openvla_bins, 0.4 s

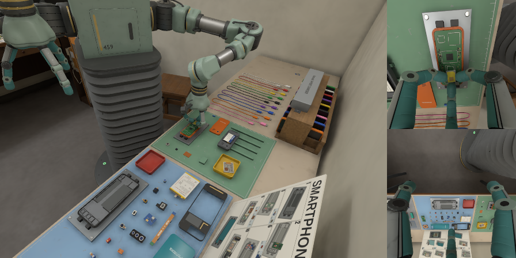R -368 -127 528, -6 76 65, 89 -25 37, 142, tips 0 -82 147, 71 41 147, -71 41 147. L 11 -27 886, -6 75 65, -99 -13 6, 16, tips 0 17 132, 14 -9 132, -12 -7 132. Base. Camera 584, 6 -76 -65

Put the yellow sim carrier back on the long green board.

128 128 128 128 128 128 255 128 128 128 128 128 128 128 128 128 127 130 127 128 128 128 2 128 128 128 128 128 128 128 128 128 128 128 128
